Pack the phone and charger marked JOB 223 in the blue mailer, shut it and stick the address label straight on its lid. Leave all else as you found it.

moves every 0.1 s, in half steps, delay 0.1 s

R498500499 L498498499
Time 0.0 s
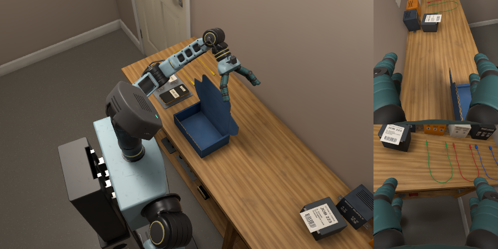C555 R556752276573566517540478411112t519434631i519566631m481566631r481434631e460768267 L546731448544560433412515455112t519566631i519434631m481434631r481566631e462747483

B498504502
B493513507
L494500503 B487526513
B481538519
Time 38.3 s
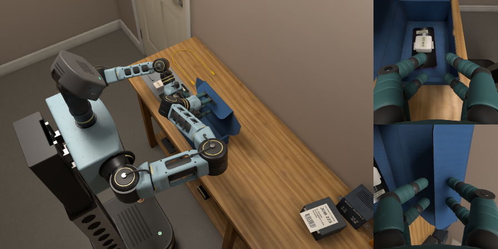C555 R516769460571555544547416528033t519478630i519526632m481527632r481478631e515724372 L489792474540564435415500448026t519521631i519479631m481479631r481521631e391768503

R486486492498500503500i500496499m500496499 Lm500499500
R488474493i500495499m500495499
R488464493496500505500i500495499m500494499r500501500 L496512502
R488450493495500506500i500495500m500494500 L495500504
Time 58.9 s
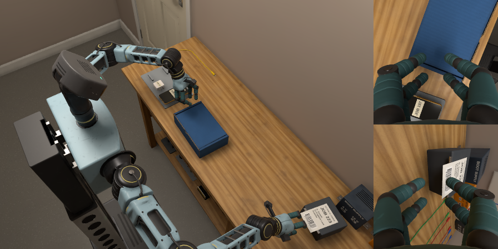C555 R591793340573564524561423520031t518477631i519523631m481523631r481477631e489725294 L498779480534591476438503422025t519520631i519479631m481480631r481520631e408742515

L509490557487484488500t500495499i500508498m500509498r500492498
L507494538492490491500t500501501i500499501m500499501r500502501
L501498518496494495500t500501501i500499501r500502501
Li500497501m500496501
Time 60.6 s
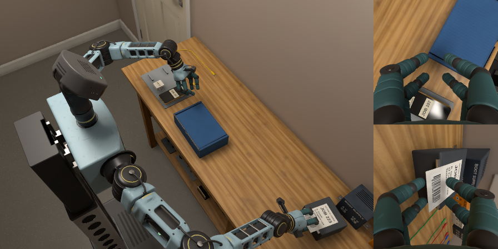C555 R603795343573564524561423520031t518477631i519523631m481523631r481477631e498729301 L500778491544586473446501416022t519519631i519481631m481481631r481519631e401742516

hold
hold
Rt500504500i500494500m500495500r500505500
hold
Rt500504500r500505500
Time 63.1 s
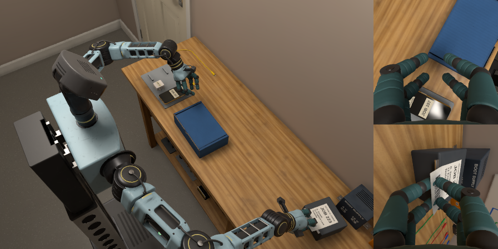C555 R603794343573565523562424520000t518491631i519507632m481507631r481493632e498729301 L500778491544586473446501416022t519519631i519481631m481481631r481519631e401742516

R499482502
R502462501
R502446501
R503434502
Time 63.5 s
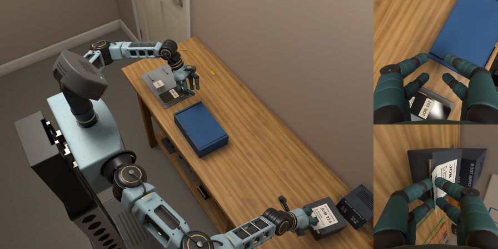C555 R604789343572565523562424520000t518492631i519505631m481507631r481494631e497728300 L500778491543586473446501416022t519519631i519481631m481481631r481519631e401742516

R505420504
R507412508
R495412524
R477422543500498500500
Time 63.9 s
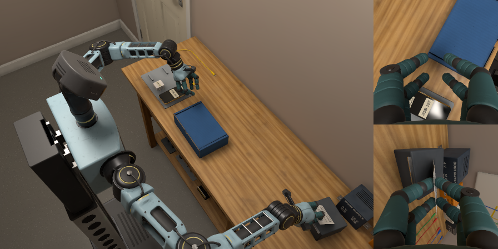C555 R604774345572565523562424520000t518492631i519505631m481507631r481494631e496726299 L500778491544586473446501416022t519519631i519481631m481481631r481519631e401742516

R449450567500496500500
R427476583501494498500
R414494593
R409502597500496500500
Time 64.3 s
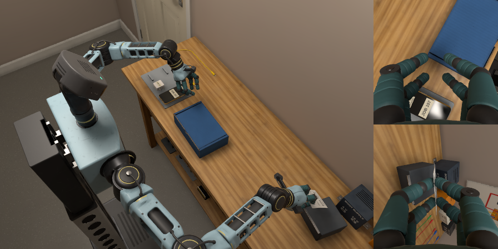C555 R593768358572564525561423522000t518492631i519505631m481507631r481494631e494724297 L500778491544586473446501416022t519519631i519481631m481481631r481519631e401742516

R409504599500494500500
R409502599500494500500
R409502599500494500500
R411502598500494500500
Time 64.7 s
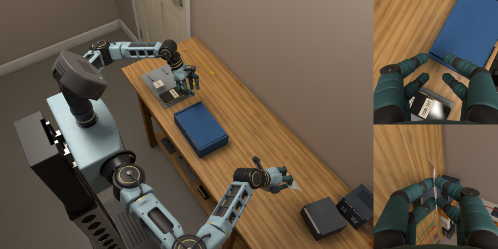C555 R579769374572564527560423523000t518492631i519505631m481507631r481494631e494725298 L500778491544586473446501416022t519519631i519481631m481481631r481519631e401742516

R411502598502494501500i500495498r500504499e534506531
R411502598502494501500e540504540
R412500596
R410502595500494500500
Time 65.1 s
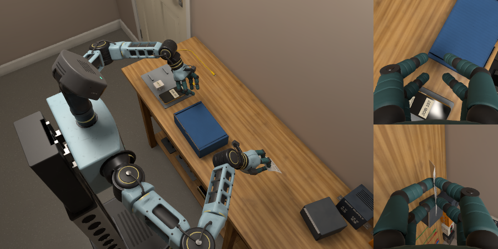C555 R564769392571564529559423525000t518492631i519505631m481507631r481494632e500726303 L500778491544586473446501416022t519519631i519481631m481481631r481519631e401742516

R410502595500494500500
R410502595500494500500
R411500598500494500500
R412500596
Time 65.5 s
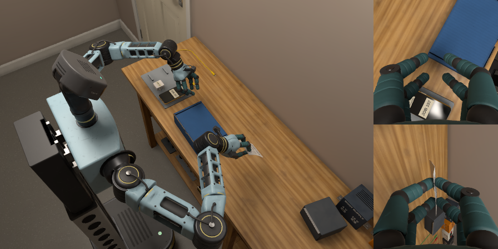C555 R546770413570564531558423527000t518492631i519505631m481507631r481494632e511729319 L500778491544586473446501416022t519519631i519481631m481481631r481519631e401742516

R412502596500494500500e541512611
R410502595
R410502595500494500500m500494497r500505498
R410500595
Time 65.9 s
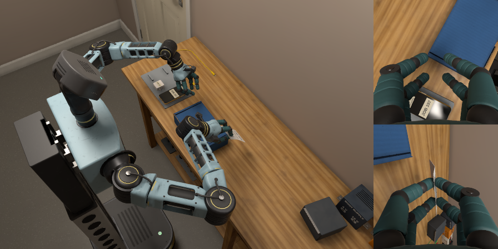C555 R532770428569564533557423529000t518492631i519505631m481507631r481494632e517731335 L500778491544586473446501416022t519519631i519481631m481481631r481519631e401742516

R410502595502494501500
R413500592502494501500e493488625
R425500579e489462610
R441498561500496500500e486460588
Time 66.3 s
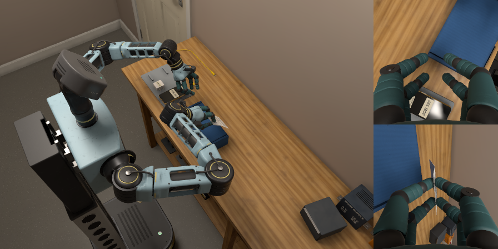C555 R516770446568564535557424530000t518492631i519505631m481507631r481494632e518733358 L500778491544586473446501416022t519519631i519481631m481481631r481519631e401742516

R460500540e489476554
R473498525e491482536
R481500518e492484527
R484500515502498501500e492482524
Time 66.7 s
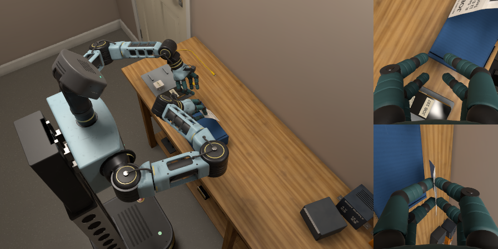C555 R509770454568564536556423531000t518492631i519505631m481507631r481494632e515726373 L500778491544586473446501416022t519519631i519481631m481481631r481519631e401742516

R488500509
R493498502500498500500
hold
hold
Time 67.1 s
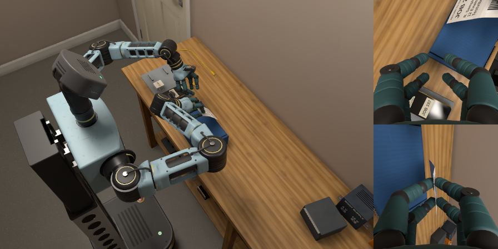C555 R507771456567564537556424532000t518492631i519505631m481507631r481494632e515724374 L500778491544586473446501416022t519519631i519481631m481481631r481519631e401742516

hold
hold
hold
R501500496
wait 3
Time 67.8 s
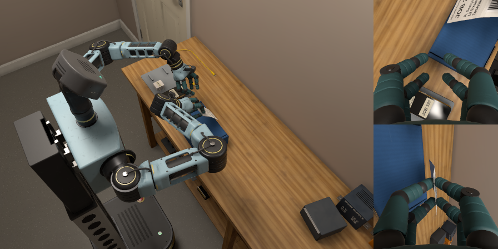C555 R507771456567565537556424532000t518492631i519505631m481507631r481494632e515724374 L500778491544586473446501416022t519519631i519481631m481481631r481519631e401742516

R498518496 L504500491499494502500
R494538495 L511502486499488504500
R490550493 L519506475501480508500
R486550489 L525510467503472512500
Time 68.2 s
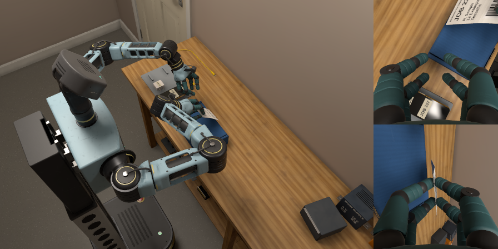C555 R507774456567564536556424531000t518492631i519505631m481507631r481494632e515726374 L501778490544586474449500414022t519519631i519481631m481481631r481519631e402742516

R481546485e496510509 L529512462504466515500
R476540485e494498515 L533512460504462515500
R476536485e495498514 L533512457505462516500
R478536486e494498515 L533514457505462516500
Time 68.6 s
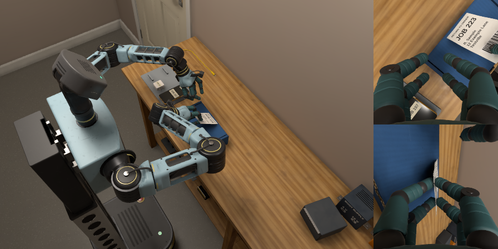C555 R504783454567564537556423531000t518492631i519505631m481507631r481494632e514728376 L506780484540590483467497406022t519519631i519481631m481481631r481519631e411743513

R481536488e492496517 L534512458502462517500
R484534488e494496515 L533514460502462517500
R486532489e494506511 L534514458504462515500
R487530490 L534514455504462515500
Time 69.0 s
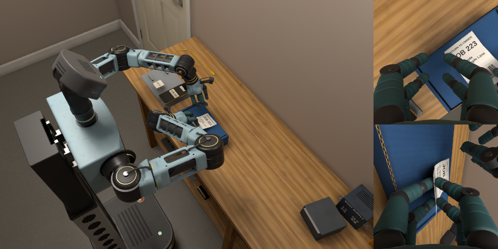C555 R501789452567564537556423531000t518492631i519505631m481507631r481494632e512727379 L512783477532595494491497400022t519519631i519481631m481481631r481519631e424742507

R492518494 L533514453503468512500
R495508496 L530518450504474511500
L527522451502484507500
L523524453
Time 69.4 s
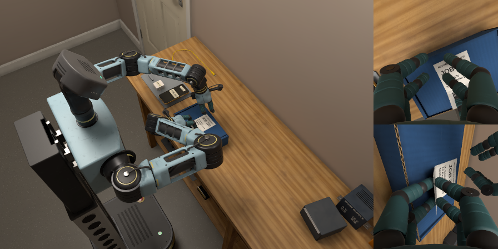C555 R499793451567564537556424531000t518492631i519505631m481507631r481494632e512729380 L518786469524597502512499401022t519519631i519481631m481481631r481519631e435742498

L514526465
Ri500497499m500496498r500504498 L507530478
R502494501t500501500i500499500m500499500r500501500 L502532491
R505490504t500499500i500501500m500501500r500499500 L500530497
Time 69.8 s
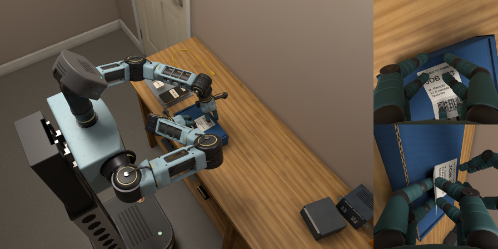C555 R499793451567565537556424532000t518492631i519506632m481507631r481494632e512729380 L522792462522598503515500401022t519519631i519481631m481481631r481519631e440744492

R505490504t500496500i500503500m500503500r500496500 L498522499
R505490504t500494500i500505500m500506500r500495500
R505492504t500488500i500513500m500510500r500487499
R503494502t500488500m500509500r500487498 Lm500500501
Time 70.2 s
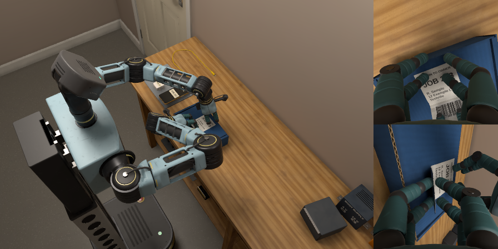C555 R500792451567564537556424532003t518488631i519508632m481510631r481490632e512728380 L522793462522597503515500401022t519519631i519481631m481481630r481518630e440744492

Rt500489499i500508499r500489497
R497498500t500493499r500494497 Lr500502502
R494498498 Lm500500502
R492496497t500501500i500495499m500495499r500504499
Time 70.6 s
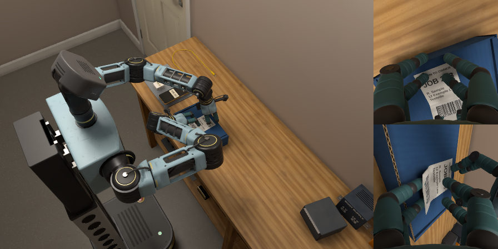C555 R501791452567564537556423531027t518475630i519518631m481518631r481476631e512728380 L522793462521598503515500401022t519519631i519481631m481481630r481518630e441744492

R491496496t500504500i500493498m500494498r500507499
R489496494t500505500 Lm500500502
R489496494i500496499
R489496494 Lr500502502
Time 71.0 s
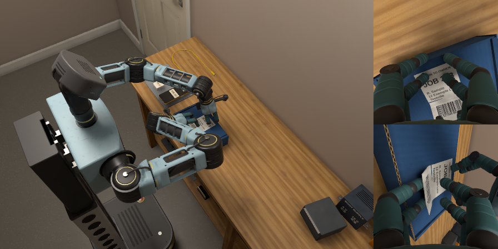C555 R500791451567564537556423531018t518478631i519512629m481513630r481480631e512728380 L522793462521598503515500401022t519519631i519481631m481481630r481518631e441744492

R489496494t500503499i500498500m500498500r500504499
R489496494r500505499 Lm500499502r500502502
R489496494 Lr500503502
R489496494i500499500m500499500r500505499
